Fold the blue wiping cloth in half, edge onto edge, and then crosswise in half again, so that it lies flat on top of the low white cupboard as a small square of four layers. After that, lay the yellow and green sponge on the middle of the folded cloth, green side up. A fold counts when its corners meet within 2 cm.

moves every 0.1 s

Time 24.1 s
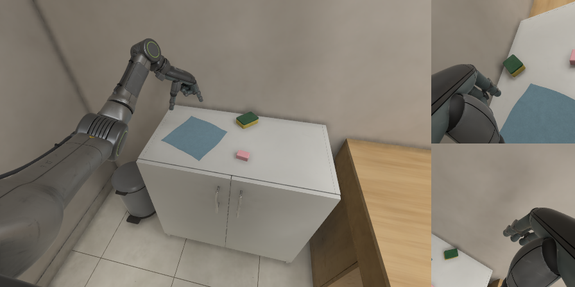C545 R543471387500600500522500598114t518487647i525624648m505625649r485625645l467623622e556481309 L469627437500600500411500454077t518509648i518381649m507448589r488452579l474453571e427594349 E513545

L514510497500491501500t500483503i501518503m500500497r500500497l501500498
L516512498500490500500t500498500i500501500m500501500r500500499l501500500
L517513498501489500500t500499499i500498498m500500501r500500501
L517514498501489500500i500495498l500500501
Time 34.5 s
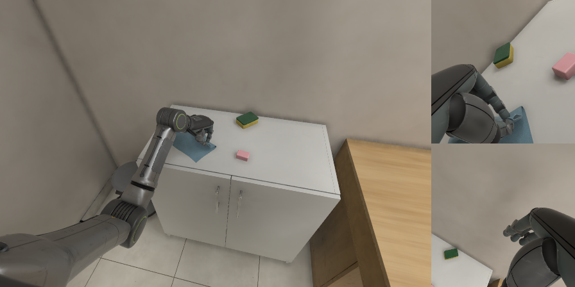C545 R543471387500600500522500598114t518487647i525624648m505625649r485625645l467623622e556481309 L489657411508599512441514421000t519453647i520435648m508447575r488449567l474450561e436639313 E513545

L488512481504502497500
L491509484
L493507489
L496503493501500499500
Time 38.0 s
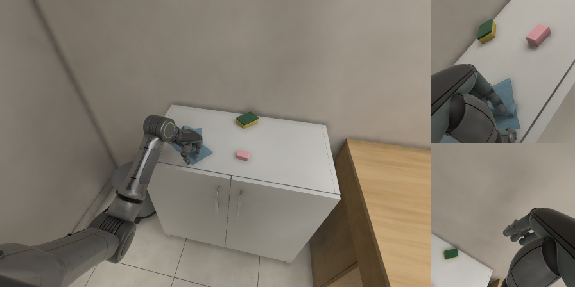C545 R544471387500600500522500598114t518487647i525624648m505625649r485625645l467623622e556481309 L475663394497600496440495420013t518467648i518422649m508448589r488452578l475453571e429643306 E513545

L493481493495502504500t500503500i500496500
L493473499495503504500t500501500i500499500
L491470511496504503500t500503500i500497500
L486472524497505502500t500501500i500499500
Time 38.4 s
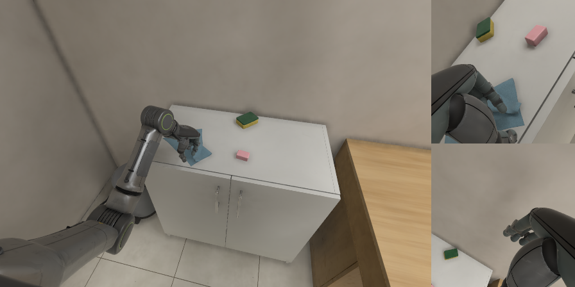C545 R544471387500600500522500598114t518487647i525624648m505625649r485625645l467623622e556481309 L472657393493599491438489422017t518469648i518420649m508448589r488452578l475453571e428640312 E513545

L480477538499506501500t500502500i500498500
L475481547500507500500
L472484553501507499500i500498500
L470485556502507498500
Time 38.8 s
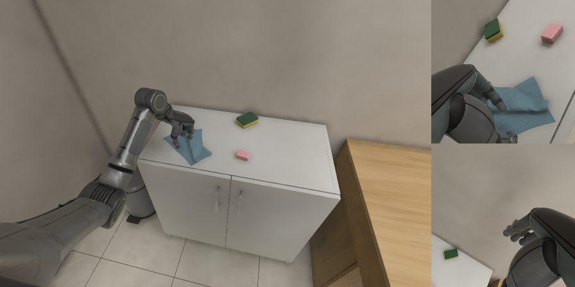C545 R543471387500600500522500598114t518487647i525624648m505625649r485625645l467623622e556481309 L465651406491599490433487427020t517471648i518418649m508448589r488452578l475453571e422629324 E513545

L470486557502507498500t501502500
L470486557503506498500
L471486556503506498500t500502500i499499500
L472486554503506499500
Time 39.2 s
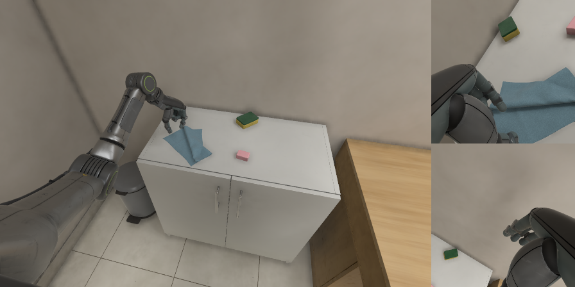C545 R544471387500600500522500598114t518487647i525624648m505625649r485625645l467623622e556481309 L456647424492599492427489432022t518473648i518417649m508448589r488452578l475453571e418614336 E513545

L477488545503505499500i500499500
L482491533502504499500
L489494519
L495496509502501500500
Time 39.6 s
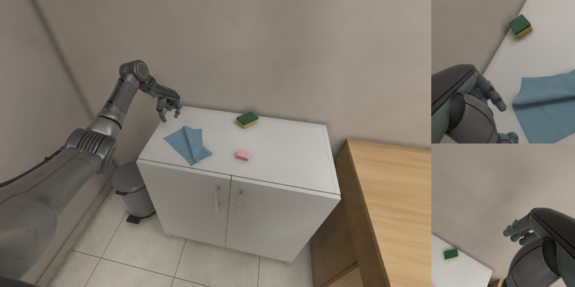C545 R544471387500600500522500598114t518487647i525624648m505625649r485625645l467623622e556481309 L449644437494600493424491436023t518473648i518416649m508448589r488452578l475453571e418601344 E513545

hold
hold
hold
L501499498
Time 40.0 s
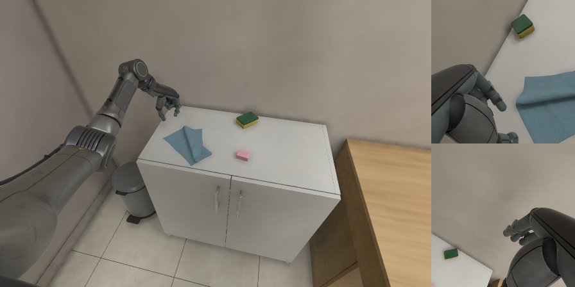C545 R544471387500600500522500598114t518487647i525624648m505625649r485625645l467623622e556481309 L449644438493600495423492436023t518473648i518416649m508448589r488452578l475453571e418600345 E513545

L502499498
L507502498500499500500
L516506499501497499500
L530513499502495498500
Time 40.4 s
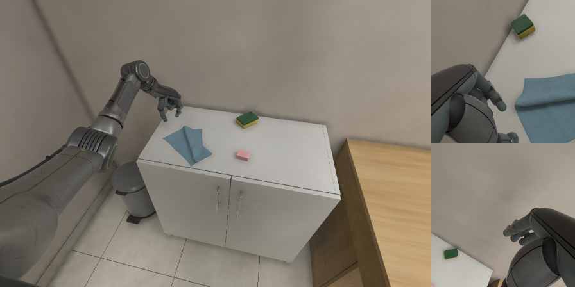C545 R544471387500600500522500598114t518487647i525624648m505625649r485625645l467623622e557481309 L451645438494600495425492435023t518473648i518416649m508448589r488452578l475453571e419601345 E513545

L543519500503493497500t500499500i500501500
L552524500503491497500
L557527500503490497500t500498500i500502500
L552528500503491497500t500497500i500502500
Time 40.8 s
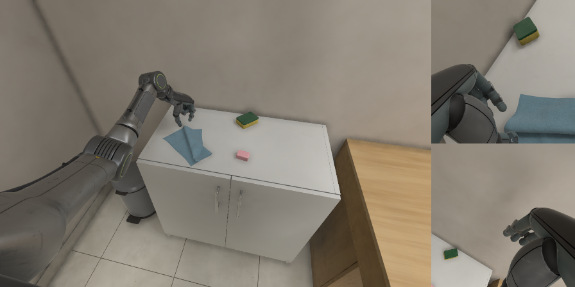C545 R544471387500600500522500598114t518487647i525624648m505625649r485625645l467623622e556481309 L467653439498600497431496428021t518471648i518417649m508448589r488452578l475453571e428607342 E513545

L544527499503493498500t500493499i500507499m500500497r500500498l500500498
L531525499t500498500i500502500m500499500r500500501l501500500
L521523499502498499500t500496499i500504499m500499500r499500500
L512518499t500502500i500499500m500500502r500500501l500500501
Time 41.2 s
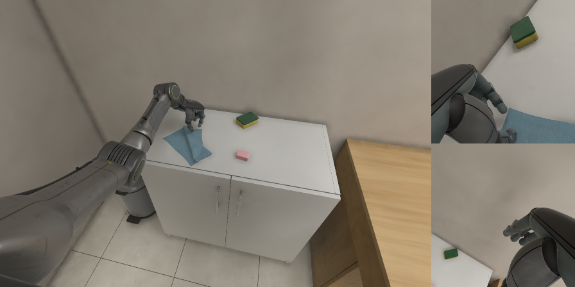C545 R543471387500600500522500598114t518487647i525624648m505625649r485625645l467623622e556481309 L476662439499600499434498425014t518467647i519422649m508448588r488452578l475454571e436610341 E513545

L508513498
hold
Li499499500
hold
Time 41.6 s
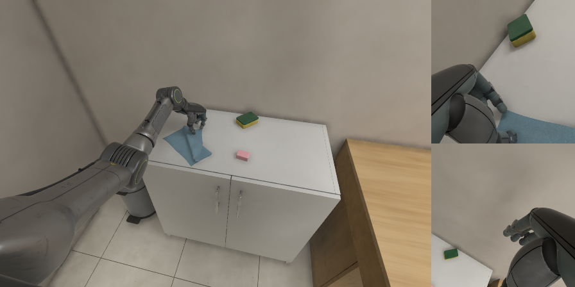C545 R543471387500600500522500598114t518487647i525624648m505625649r485625645l467623622e556481309 L478665439499600499434499425017t518469648i518420649m508448589r488452578l474454571e438611340 E513545

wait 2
L501500499
L501501499
L501502499
L500502498
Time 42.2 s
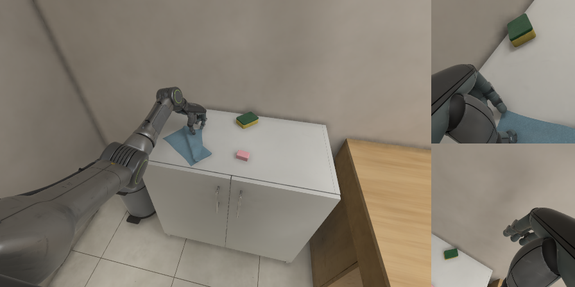C545 R544471387500600500522500598114t518487647i525624648m505625649r485625645l467623622e556481309 L478665440499600499434499425017t518469648i518420649m508448589r488452578l474454571e438611340 E513545

L500503498
L500503498t500499500
L500503497i500501500
Lt501493499i501506499m500500497r500500498l501500498
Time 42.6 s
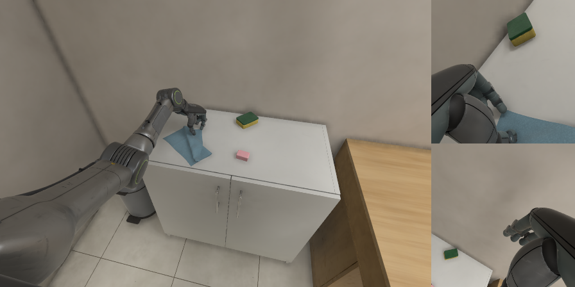C545 R543471387500600500522500598114t518487647i525624648m505625649r485625645l467623622e556481309 L478666440500600500434500425016t518469648i518420649m508448589r488452578l474454571e438611340 E513545

L499503496t501489498i502511498m500501496r500500496l501500497
L498503496t501488497i502512497m500500496
L498502495t500491498i501508498m500500496r500500496l501499497
L498501496i500504499m500500496r500500497l501499497
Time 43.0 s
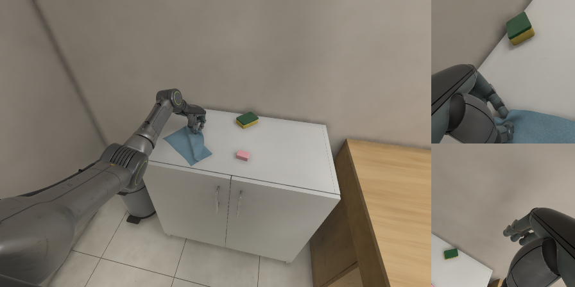C545 R543471387500600500522500598114t518487647i525624648m505625649r485625645l467623622e556481309 L478666439500600500434499425000t519456645i520433646m508448584r489452574l475453568e438612340 E513545

L498501496t500497500i500502500m500500496r500500497l501499497
L498501496t500497500i500502500m500500496r500499497l500500497
L498502496t500497500i500503500m500500496r500499497l500500497
L498502496t500497499i500504499m500500496r499499497
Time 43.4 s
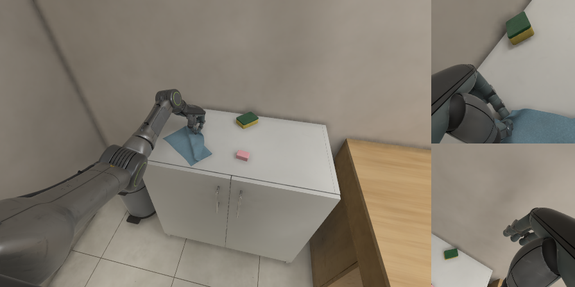C545 R543471387500600500522500598114t518487647i525624648m505625649r485625645l467623622e556481309 L477666439500600500434500425000t519453645i520434646m508448578r489452570l475452563e437612339 E513545

L498502495t500496499i500505499m500499497r499499497l500499498
L497503495
L497503495m500498499r500498498l500499499
L497503495t500495499i501505499l500499499
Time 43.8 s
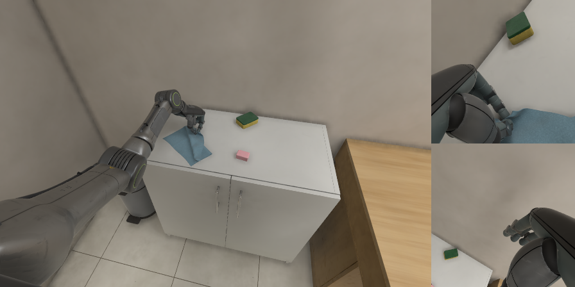C545 R543471387500600500522500598114t518487647i525624648m505625649r485625645l467623622e556481309 L477666438500600500434500425000t519453645i520435647m508447575r488450567l474451561e436613339 E513545

L497503495r500498499
L497504495
L497504495t500494498i501507498
L497503495
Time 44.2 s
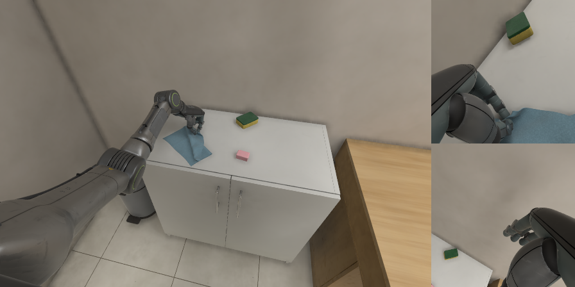C545 R543471387500600500522500598114t518487647i525624648m505625649r485625645l467623622e556481309 L476666438500600500434500425000t519452646i520435647m508446575r488449566l474451561e436614338 E513545

hold
hold
hold
L498500496499501501500
L497496496499502501500
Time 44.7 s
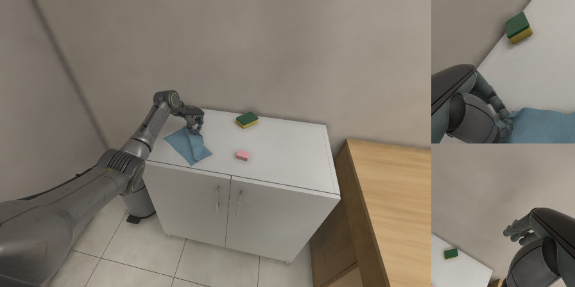C545 R543471387500600500522500598114t518487647i525624648m505625649r485625645l467623622e556481309 L476666437500600500434500425000t519453646i520435647m508446575r488449566l474451561e435615338 E513545

L495489495499503501500
L495482495499504501500t500493498
L495479495499504501500
L497482496499504501500
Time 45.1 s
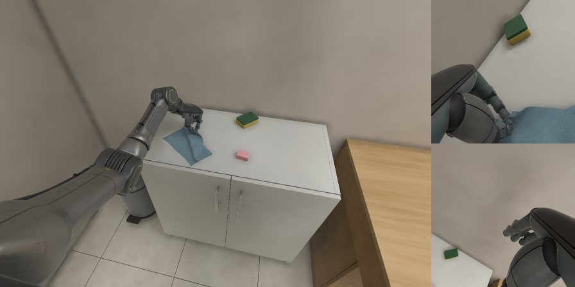C545 R543471387500600500522500598114t518487647i525624648m505625649r485625645l467623622e556481308 L474663436499600499432499427000t519453646i520435647m508446575r488449566l474451561e434614338 E513545

L498488497i501507498
hold
L500496499
Lt500492498i501508497
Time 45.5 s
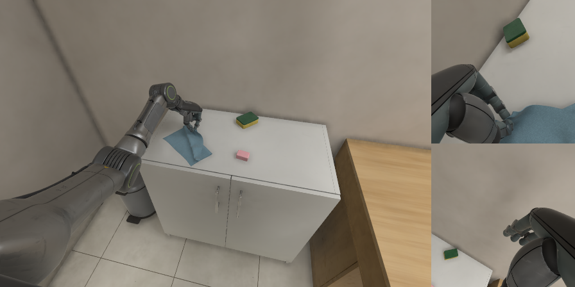C545 R544471387500600500522500598114t518487647i525624648m505625649r485625645l467623622e556481309 L473660436498600498430497429000t519453646i520436648m508446575r488449566l474451561e433613339 E513545

hold
hold
L499496497500502500500t501492497
L497493497500504500500
L494487495500508501500
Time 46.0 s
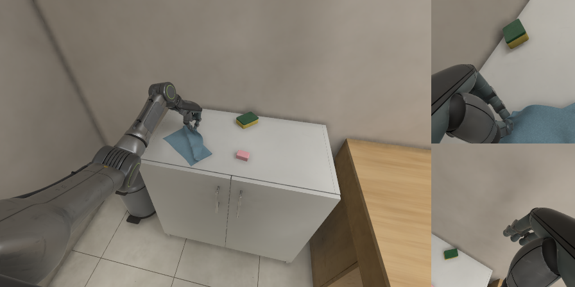C545 R544471387500600500522500598114t518487647i525624648m505625649r485625645l467623622e556481309 L473660435498600498429497430000t519452646i520435648m508446575r488449566l474451561e432613339 E513545

L491482494499511501500
L488478492499514501500
L487476490499516501500
L485478489499517501500
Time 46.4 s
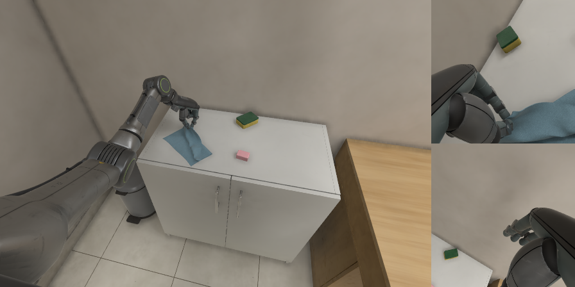C545 R543471387500600500522500598114t518487647i525624648m505625649r485625645l467623622e556481309 L470654434497600498420496440000t519452646i520435648m508446575r488449566l474451561e429610341 E513545

L484482489499518501500
L481489490499518502500
L479496491499518502500
L477502492499518501500
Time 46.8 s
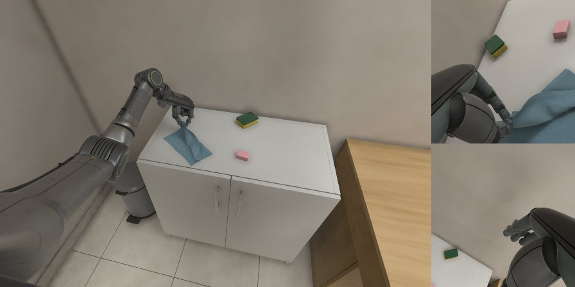C545 R544471387500600500522500598114t518487647i525624648m505625649r485625645l467623622e556481309 L465650431495600498411495455000t519452646i520435648m508446575r488449566l474451561e425606343 E513545

L476507493499517501500
L477511492499516501500
L479514491499515501500
L481515491499513501500
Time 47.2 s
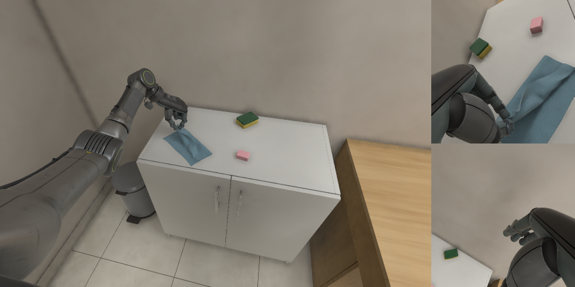C545 R544471387500600500522500598114t518487647i525624648m505625649r485625645l467623622e556481309 L457653429493600499404493474000t519452646i520435648m508446575r488449566l474451561e422603344 E513545

L484516492499512501500
L488516493499510501500
L491515494500508501500
L494512495500506501500
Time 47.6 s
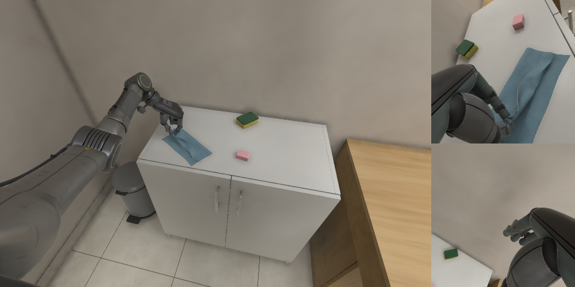C545 R544471387500600500522500598114t518487647i525624648m505625649r485625645l467623622e556481309 L452659427492600498401492486000t519452646i520435648m508446575r488449566l474451561e422601345 E513545

L496509496500504501500
L498505497500503501500
L500501497
hold
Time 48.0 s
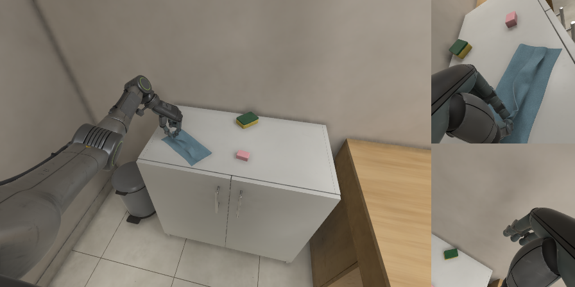C545 R544471387500600500522500598114t518487647i525624648m505625649r485625645l467623622e556481309 L450662427491600499401491489000t519452646i520435648m508446575r488449566l474451561e423600346 E513545

hold
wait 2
L499499497
L498499497
L496499496
